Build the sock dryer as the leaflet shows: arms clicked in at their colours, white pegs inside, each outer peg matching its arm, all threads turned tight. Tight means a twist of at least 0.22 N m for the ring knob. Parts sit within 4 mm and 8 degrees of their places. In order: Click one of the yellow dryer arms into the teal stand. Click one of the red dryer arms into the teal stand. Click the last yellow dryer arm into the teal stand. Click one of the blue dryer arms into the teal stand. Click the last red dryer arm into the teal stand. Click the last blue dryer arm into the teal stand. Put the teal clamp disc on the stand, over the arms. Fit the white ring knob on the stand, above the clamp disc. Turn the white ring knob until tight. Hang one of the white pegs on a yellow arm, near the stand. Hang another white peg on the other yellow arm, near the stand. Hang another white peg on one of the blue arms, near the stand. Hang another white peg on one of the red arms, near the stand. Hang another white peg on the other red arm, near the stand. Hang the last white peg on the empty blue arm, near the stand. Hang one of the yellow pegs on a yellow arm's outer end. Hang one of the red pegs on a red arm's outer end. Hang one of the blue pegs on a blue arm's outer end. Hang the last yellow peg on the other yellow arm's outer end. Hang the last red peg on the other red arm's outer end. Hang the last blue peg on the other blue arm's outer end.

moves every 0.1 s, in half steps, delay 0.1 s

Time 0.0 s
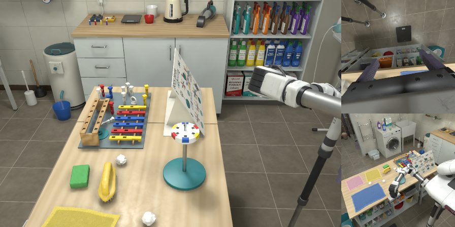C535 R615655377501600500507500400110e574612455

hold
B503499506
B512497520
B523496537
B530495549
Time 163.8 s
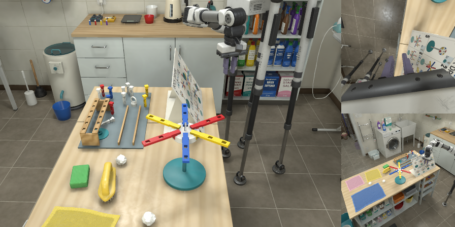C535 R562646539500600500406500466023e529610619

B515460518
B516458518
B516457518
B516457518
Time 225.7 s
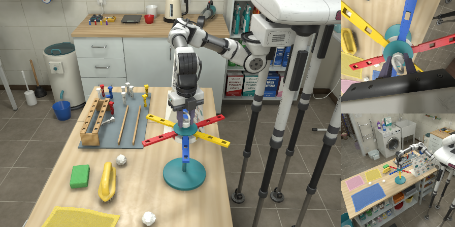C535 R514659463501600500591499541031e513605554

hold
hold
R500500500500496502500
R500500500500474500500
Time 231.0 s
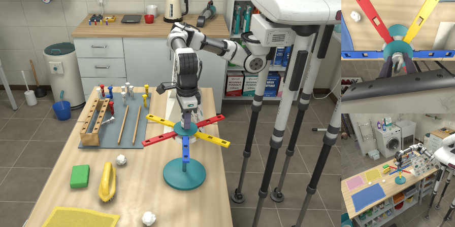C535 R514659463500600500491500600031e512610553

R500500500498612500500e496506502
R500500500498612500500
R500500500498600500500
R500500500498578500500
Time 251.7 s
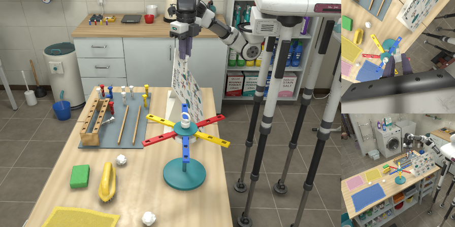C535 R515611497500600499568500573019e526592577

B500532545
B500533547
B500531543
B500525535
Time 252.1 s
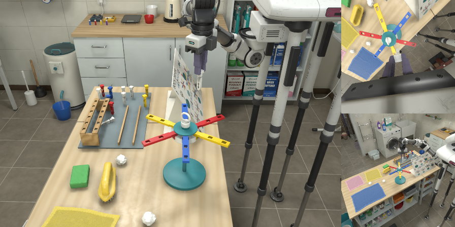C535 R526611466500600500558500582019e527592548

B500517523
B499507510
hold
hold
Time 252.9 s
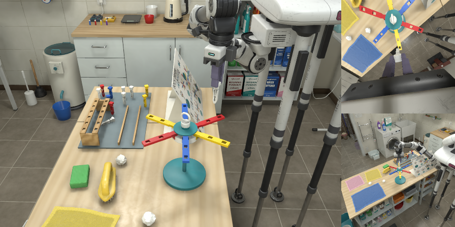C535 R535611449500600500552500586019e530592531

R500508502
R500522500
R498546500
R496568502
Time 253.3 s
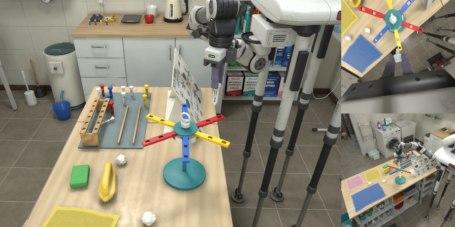C535 R535613449500600500552500586019e529592531

R496586504
R496594504
R496590502
R496578502500502500500
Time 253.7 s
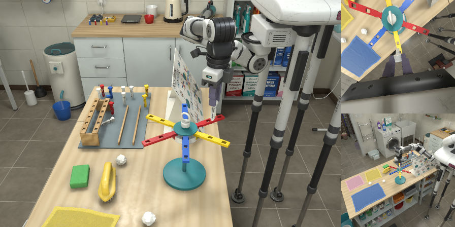C535 R535631450500600500552500586019e522599536

R498554502
R500532502
R500514500
hold
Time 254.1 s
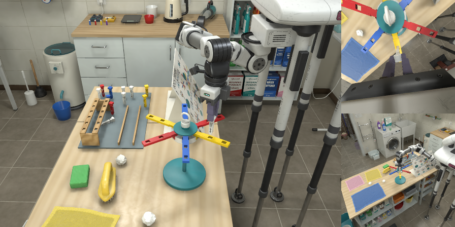C535 R534643451500600500553500585019e519604538

R500500500
hold
R500502500
R500508500502498500500
R498516500e495514494
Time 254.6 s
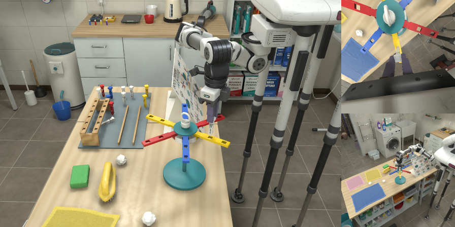C535 R534644451500600500552500585019e519604538

R498520500
R500520500
R500512500
hold
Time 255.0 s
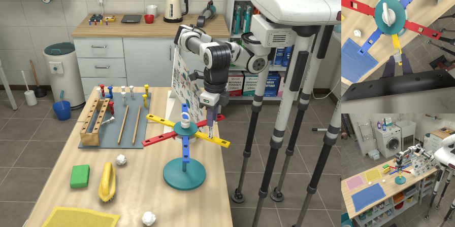C535 R534648451500600501552499586019e518607537

hold
R500508500
R500520500
R500534500
R500542500
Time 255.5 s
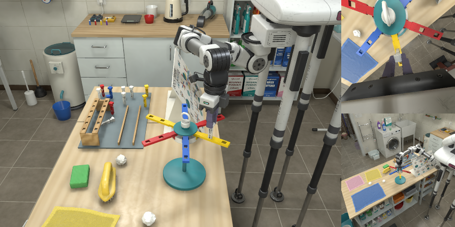C535 R534650451500600501552499586019e517608538

R500542500
R500540500
R500530500
R500520500
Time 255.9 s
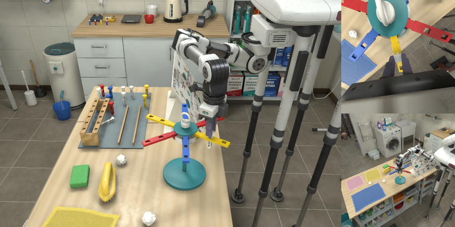C535 R534659451500600501552499586019e515611538

R500510500
hold
hold
R500500500500500500511
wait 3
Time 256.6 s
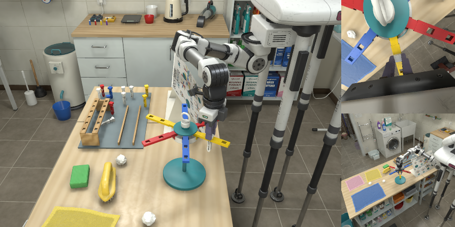C535 R534662451500600501552499586019e515612538

hold
hold
R500496500
R500488500
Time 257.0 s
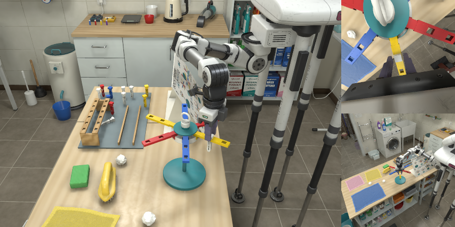C535 R534662451500600501552499586030e515612538

R500472500
R500454500
R500442500
R502440500
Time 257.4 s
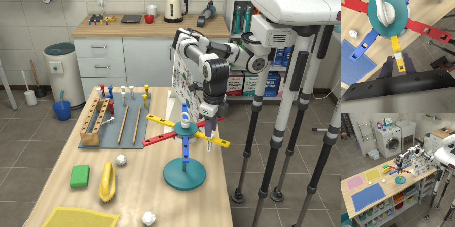C535 R534656451500600501552499586030e516610538

R500448500
R500466500
R500482500
hold
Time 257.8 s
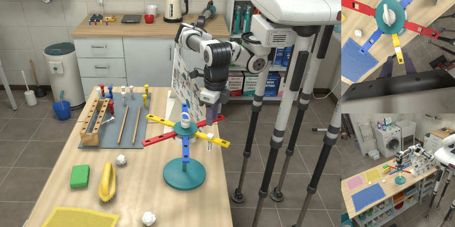C535 R534645451500600501552499586030e518605537

hold
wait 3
R498500500
hold
hold
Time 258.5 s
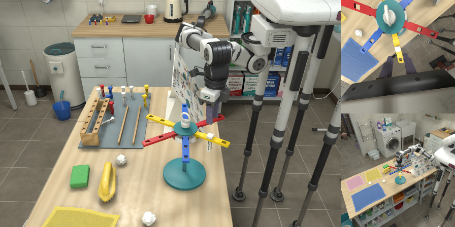C535 R534645451500600501552499586030e519604537

hold
B499497498
B495490494
R500500504 B489481488
B484473482
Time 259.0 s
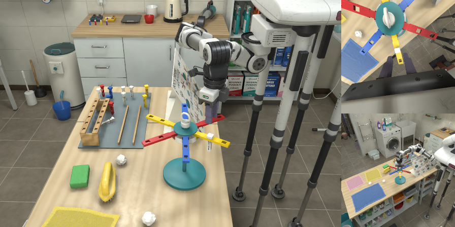C535 R534645453500600501552499585030e519604540

B481469479
B481469479
B483472482
B487479486
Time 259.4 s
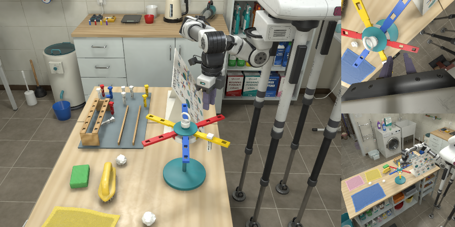C535 R534645474500600501557499582030e524604561

B493488492
B499495497
B501493496
R498502498 B501485491
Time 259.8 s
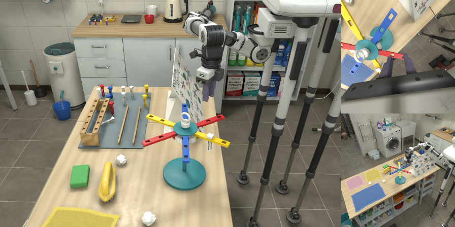C535 R535645484500600501560499580030e527604572

B501475486
B501468483
B501464481
B500463481
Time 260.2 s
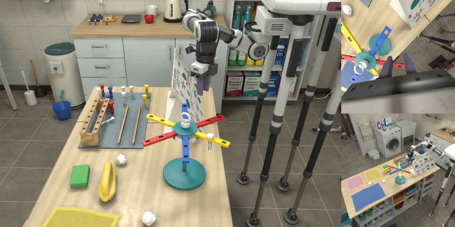C535 R531645498500600501563499578030e527604586

B500464481
B501467482
B501473485
B501480489
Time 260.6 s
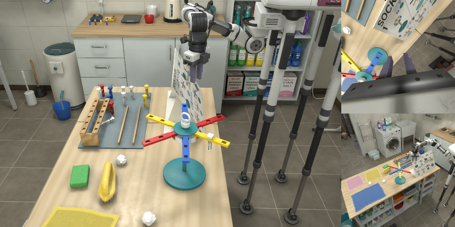C535 R526645522500600501567499574030e527605610

B500488494
hold
hold
hold
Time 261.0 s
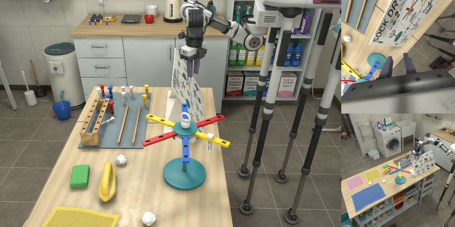C535 R525645531500600501569499573030e528605619

hold
hold
hold
hold
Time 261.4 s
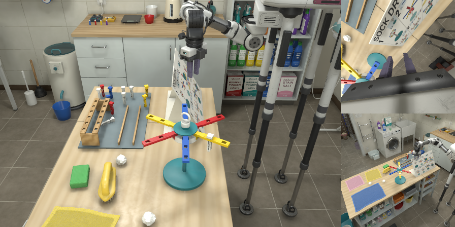C535 R525645530500600501568499573030e528605618

R491500509500500500503
R480498522500498500500
R460498540500496500500
R442500559500496500500
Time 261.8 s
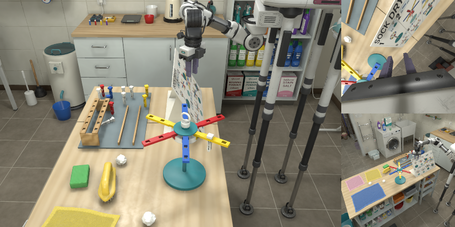C535 R522645532500600501568499573030e527605620

R429500572500496500500
R424500579500494500500
R420504581500494500500
R420508581500494500500
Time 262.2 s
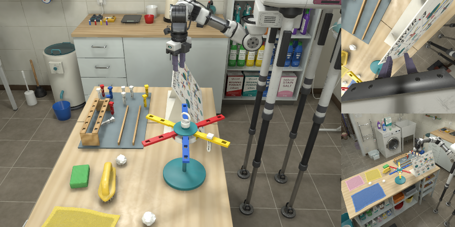C535 R508644547500600501565499576033e526606633

R422516579500494500500
R424526579500494500500
R424536577502494502500e495532545
R426544574502494502500
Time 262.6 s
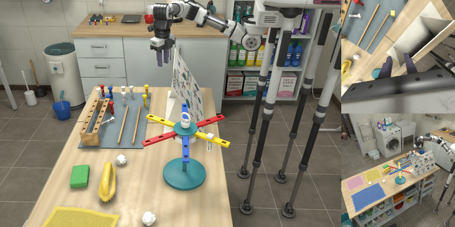C535 R491648564501600500562500579033e525610645

R429552572500494500500
R431556570500494500500
R435562565500494502500
R437568565500494502500
